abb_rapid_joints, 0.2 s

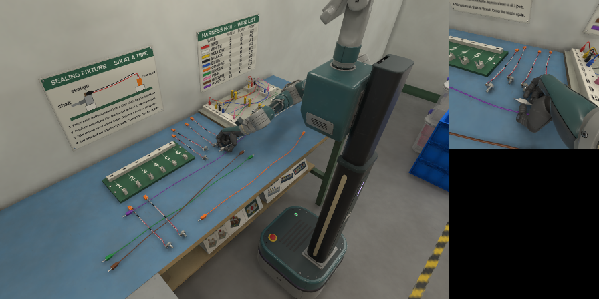R joints 51 7 -92 111 8 -80 114, 382 237 801, 1 51 -86, 100 -2 0, 6, tips 18 32 106, 18 63 108, 6 43 74, -10 40 66, -21 40 59. Torso joints 651. Base. Camera -303 884 1608, 55 -53 -65, -70 -72 -1
MoveAbsJ [50.9,7.3,-92.1,110.6,7.7,-79.8,114.5], vmax, fine, tool0;
g_MoveTo 6.1;
Set_thumb [17.5,31.9,106.4];
Set_index [18.2,62.5,108.2];
Set_middle [6.1,43.4,74.1];
Set_ring [-9.7,40.5,65.7];
Set_little [-20.9,39.5,59.1];
Set_torso [650.9];
Set_base [0.0,0.0,0.0];

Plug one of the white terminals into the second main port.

MoveAbsJ [50.1,7.5,-92.5,109.9,6.5,-78.5,114.8], vmax, fine, tool0;
g_MoveTo 6.2;
Set_thumb [17.5,31.8,106.4];
Set_middle [6.3,43.6,73.9];
Set_ring [-9.7,40.5,65.8];
Set_little [-21.2,39.1,58.6];
